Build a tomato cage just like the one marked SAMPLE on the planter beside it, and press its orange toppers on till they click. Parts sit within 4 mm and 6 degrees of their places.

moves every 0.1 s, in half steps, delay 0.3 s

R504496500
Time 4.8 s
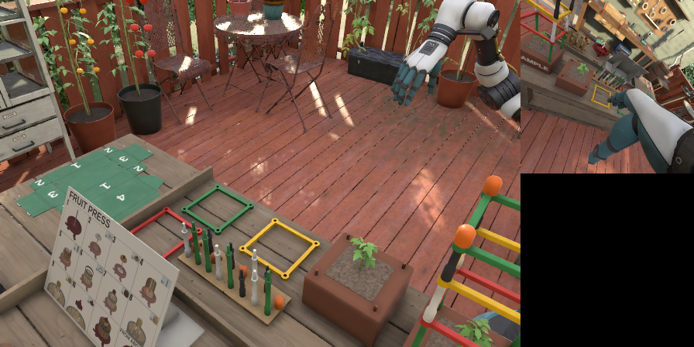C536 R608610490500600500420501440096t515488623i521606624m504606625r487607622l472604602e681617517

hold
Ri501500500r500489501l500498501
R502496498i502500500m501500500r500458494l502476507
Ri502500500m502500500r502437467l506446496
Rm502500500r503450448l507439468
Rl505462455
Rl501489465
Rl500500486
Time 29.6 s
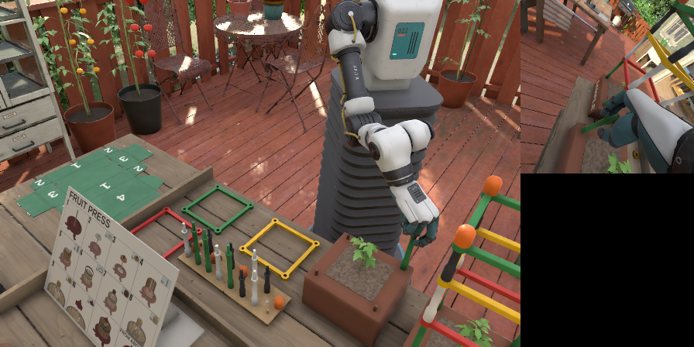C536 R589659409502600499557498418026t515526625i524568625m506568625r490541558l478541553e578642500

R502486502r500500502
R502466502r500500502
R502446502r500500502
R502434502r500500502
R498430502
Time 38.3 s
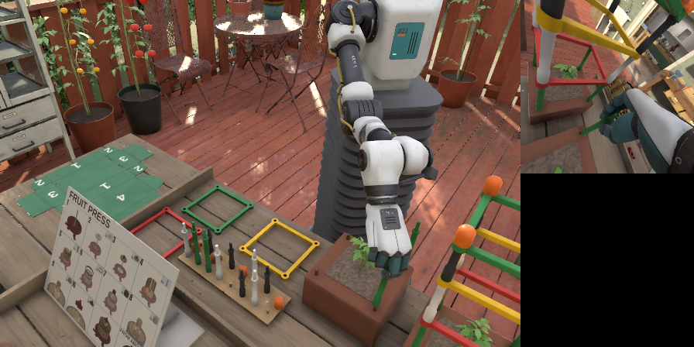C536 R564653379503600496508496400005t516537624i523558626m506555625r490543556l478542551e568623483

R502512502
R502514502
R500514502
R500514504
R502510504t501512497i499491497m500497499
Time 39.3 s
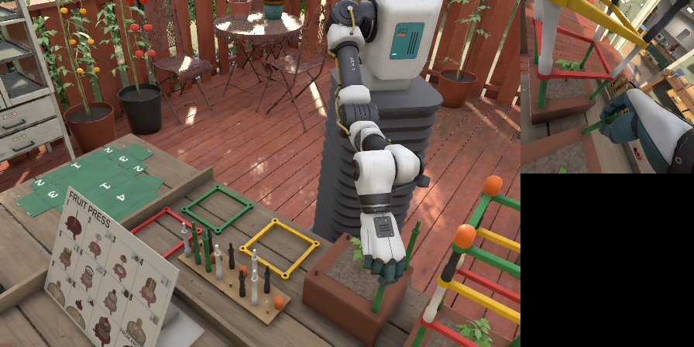C536 R564659380504600495508495400004t515537625i524558626m506555625r490543556l478542551e568625484

Rt501506498i499495498m500498499
Rt500499500i500499500m500499500
Rt500498500i500502500m500502500
Rt500496500i500505500m500505500
Rt500491500i500510500m500512500r500499502l500499501
Rt500490499i499510499m500512500r500498506l501497503
Rt500493499i499506499m500507500r500499504l500499504
R502496504t500498500i499501500r500499503l500499503
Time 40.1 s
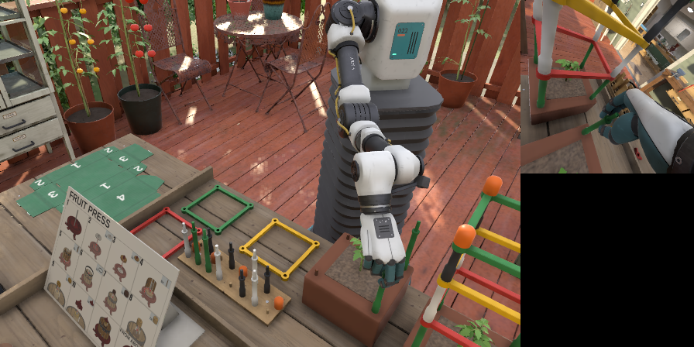C536 R564659380504600496508495400015t515532625i525563626m506561625r490542556l478542551e567625484

Rr500499505l500501504
Rl501499504
R502484502r500500504l501499504
R502464502
R502444502
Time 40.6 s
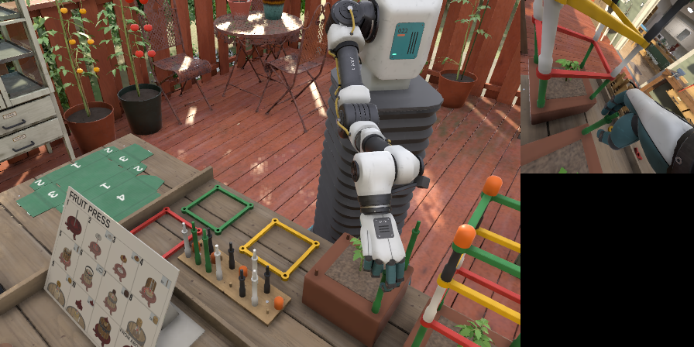C536 R564659380504600496508495400027t515526625i524568626m506568625r490540565l479539558e567625484

R502432504
R498428504
R493426507
R469438517
R438466533
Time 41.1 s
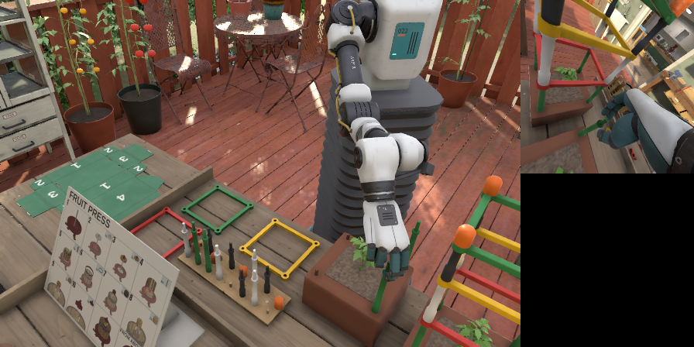C536 R564646380504600495508495400027t515526625i524568626m506568625r490540566l479539559e568622482

R411498547502500500500
R398514554
R396520554502500502500
R396524554
R398524552502500502500
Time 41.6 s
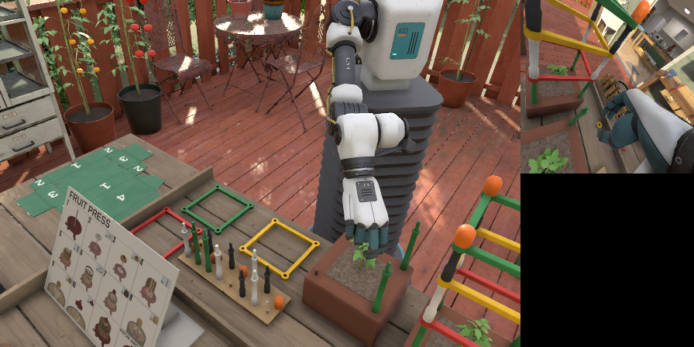C536 R549642387504600496508495400027t515526625i524568626m506568625r490540566l479539559e556626485

R398522552
R398522552502500502500
R396524554
R396524554
R396522554
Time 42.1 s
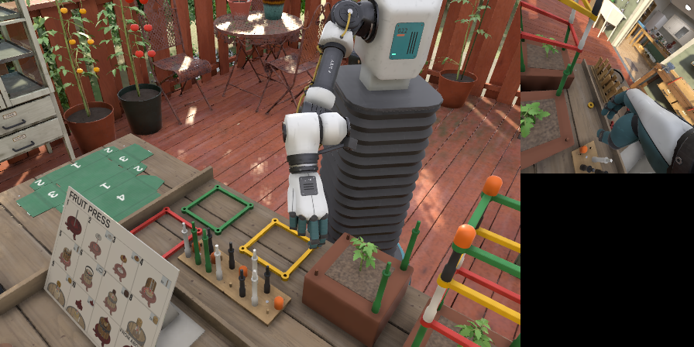C536 R523648400503600497508497400027t515526625i524568626m506568625r490540566l479539559e535632497

R394522555502500502500
R396522554
R396522552
R396524554502500502500
R396522554
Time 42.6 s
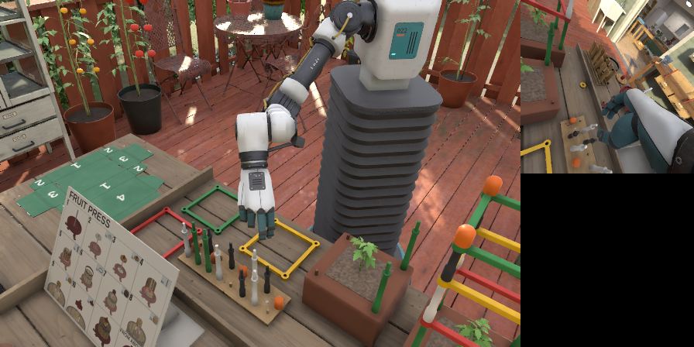C536 R495655413501600499508499400027t515526625i524568626m506568625r490540566l479539559e513628511

R396522554
R404528550
R421540542500500502500
R446552530
R471558516
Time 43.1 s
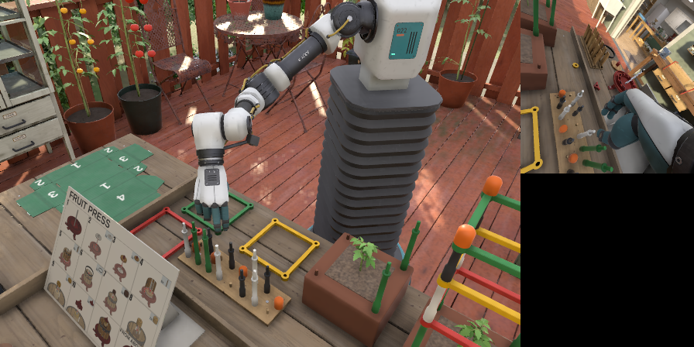C536 R470662425501600499508499400027t515526625i524568626m506568625r490540566l479539559e500619522

R493558507
R502556502
R504552502
R504546502
R504534502
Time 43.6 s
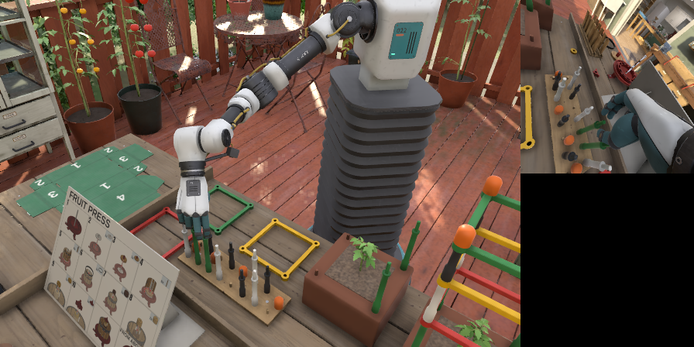C536 R464677428500600500509500400027t515526625i524568626m506568625r490540566l479539559e501622521

R502516502
hold
R502496504
hold
hold
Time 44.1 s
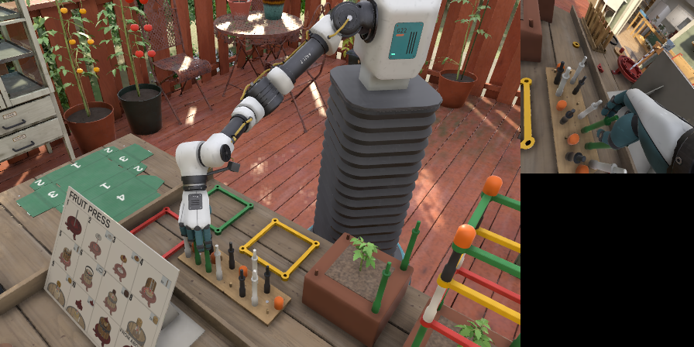C536 R464683428500600500509500400027t515526625i524568626m506568625r490540566l479539559e505624518

hold
R504494502t500506500i500494500m500496501
R506494502502502500500
Rt500506500i500494500m500495500
Rt500505500i500494500m500494500
Rt500505500i500494500m500494500
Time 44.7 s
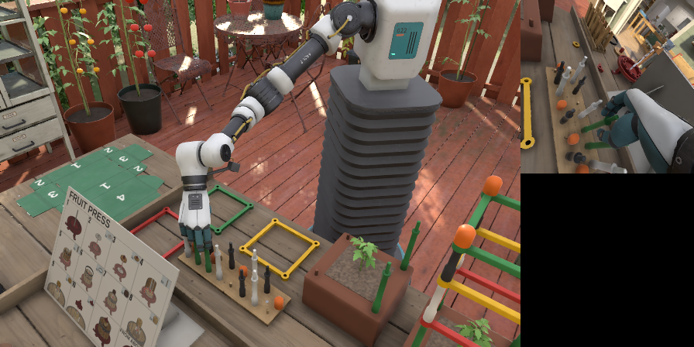C536 R464683428500600500508500400019t515530625i524564626m506565626r490540566l479539559e505624518

Rt500505500i500493500m500494500
Rt500505499i500493499m500494499
Rt500501499i500499499m500496499
Rt501507498i499497499
R502492502t501512496i499495498m499497498r500500498l500501498
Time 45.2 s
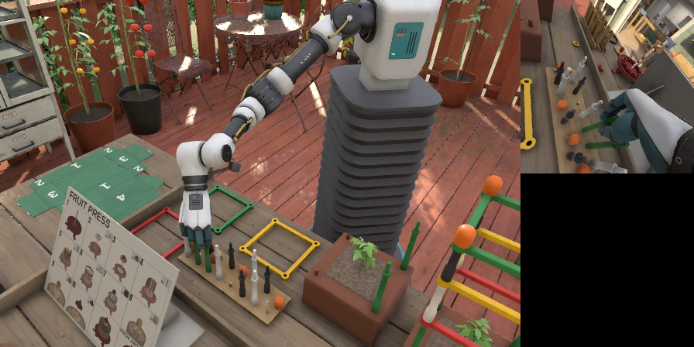C536 R465683428500600501508501400007t515534625i524556626m507557626r490540566l479539559e505624518

R502474502r500500497l501500497
R502450504t501510497l501500497
R502426504i498495498m500496498r500500497l501500498
R502410504m500495498r500500497l500500498
R502398502
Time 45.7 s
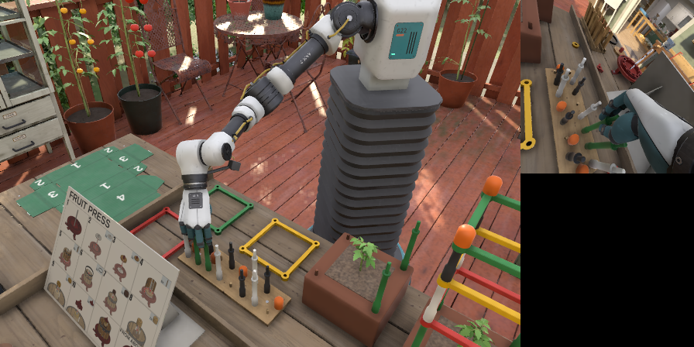C536 R465677428500600500508500400005t515536624i525555626m506557626r490540563l479539556e503623520

R504396502r500500497l500500498
R510396501
R520400498r500501497l500501498
R545414490t501510497l500501498
R575432480
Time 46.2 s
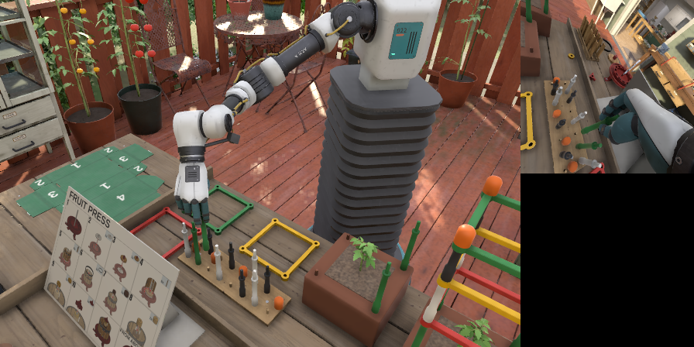C536 R465657428500600501508501400005t515536624i524556626m506557625r491540559l479539554e496615524

R600460472i499494498r499501499l500501499
R614480469498500500500l500501499
R620496468t501511497m500494498r499501499l500501499
R620498472t501512496i498494498m500494497r500501499
R621496478r500502499
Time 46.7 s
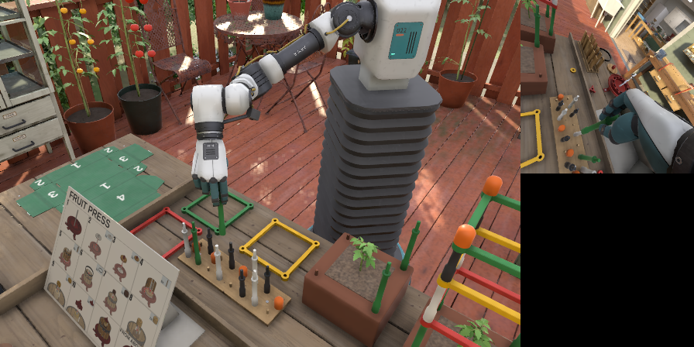C536 R482643423500600500508500400005t515536624i524555626m506557626r490541557l478541552e498616522

R621496486i498493498
R622496498500498498500
R621496508
R620496520
R621498528498500500500
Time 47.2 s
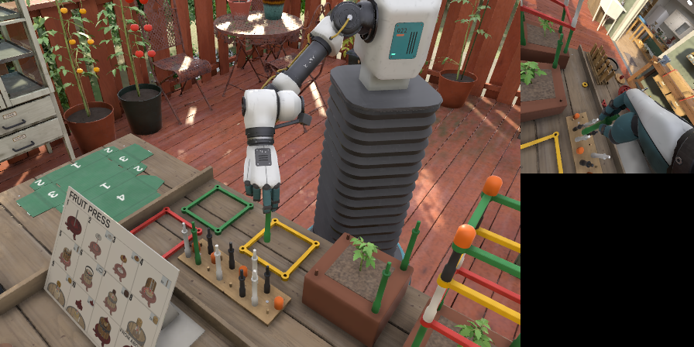C536 R514644418500600500508499400005t515537624i524556626m506557625r490543556l478541551e513631514

R617496539
R614496545
R612496549
R610500549
R596514542
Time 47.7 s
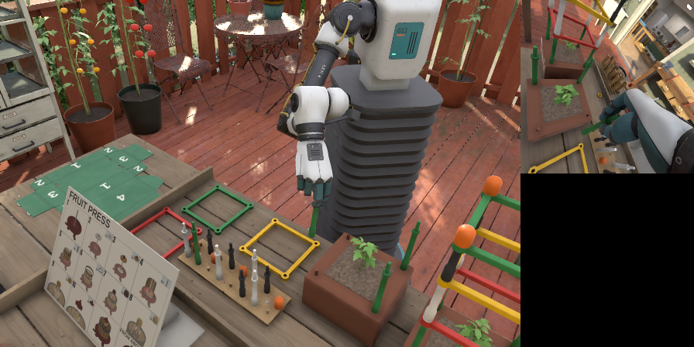C536 R539644425500600498508498400005t515537624i524555626m506557625r490543556l478541551e534644512

R577530534
R546540520500500500500
R521538510
R504526504
hold
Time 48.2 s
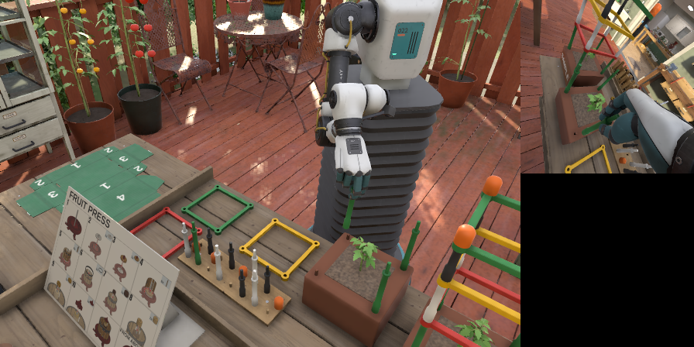C536 R560649434501600498508498400005t515537624i524555626m506557625r490543556l478541551e562653517

hold
hold
hold
hold
R502498502
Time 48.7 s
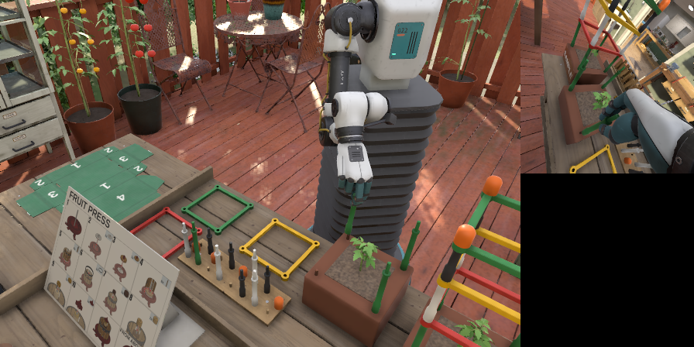C536 R560652434501600498508498400005t515537624i524555626m506557625r490543556l478541551e562654519

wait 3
R502498506498500498500
R503500508494500494500
R501502508
R500504504
R502508502
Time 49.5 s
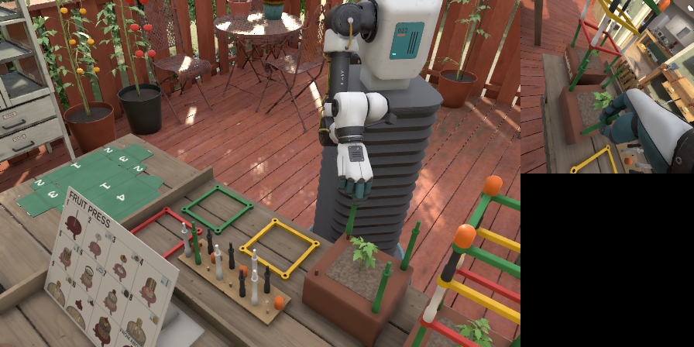C536 R560653435503600496508496400005t515537624i524555626m506557625r490543556l478541551e561655521

R504512502
R502516502
R502514502
R502514502t500511497i498493497
R502512500
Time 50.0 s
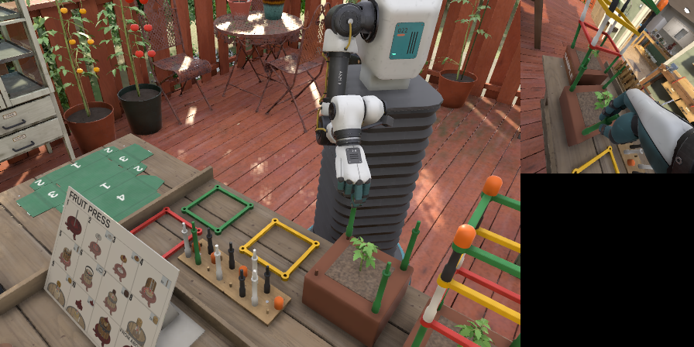C536 R560656435503600495508495400005t515537624i524555626m506557625r490543556l478541551e560656524

R502508500
hold
R502498502
hold
hold
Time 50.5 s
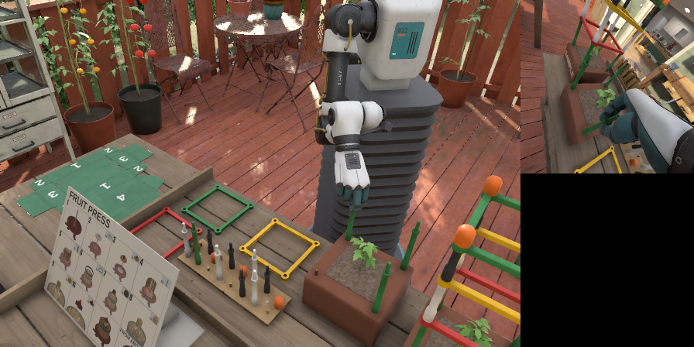C536 R560658435503600495508495400005t514536625i523555626m506557625r490543556l478541551e560657525

hold
hold
hold
R502498500
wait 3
Rt500506498i500497499m500497499
Rt501500500i500499500m500499500
Rt500498500i500502500m500502500
Rt500496500i500504500m500504500
Rt500490500i501512500m500511500r500499502l500499501
Ri500513499m500511499r500496504l501497503
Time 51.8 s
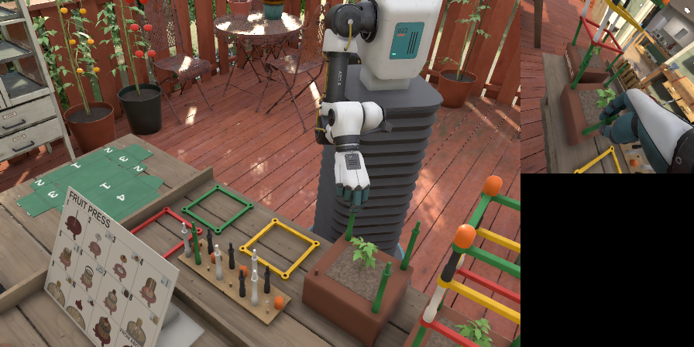C536 R560659435503600495508495400007t515535625i524556626m506558626r490543556l478541551e560657525

Rt500494500i499508500m500506500r500499505l501498505
Ri499502500r500499503
Rr500501504l500500502
Rr500501503l500500502
R502486502t500501500r500501503
